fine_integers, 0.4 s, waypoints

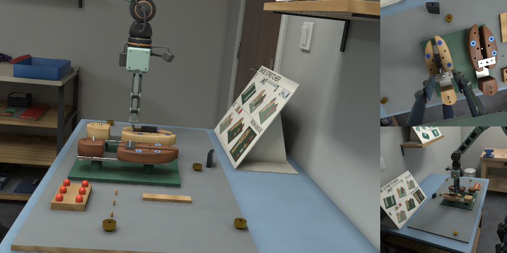R 506 51 942, 0 -1 -100, 1 -100 1, 52. Base. Camera 544 -1156 1229, 10 96 -25, 99 -7 10
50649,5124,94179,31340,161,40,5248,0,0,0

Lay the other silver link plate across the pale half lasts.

50368,5708,93404,31369,154,15,4172,0,21,1
